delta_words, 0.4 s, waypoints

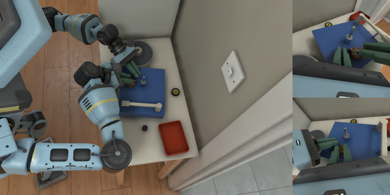R 5 884 526, 73 61 31, 40 -1 -92, 14. L 42 917 573, 62 57 -53, -66 1 -75, 5. Base. Camera 984, 8 89 45, 100 -9 0

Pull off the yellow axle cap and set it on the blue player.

R right 3 up 9 away 1 tipaway 0 close 14 L left 2 down 5 away 1 ccw 1 tipleft 1 open 3 B500500500
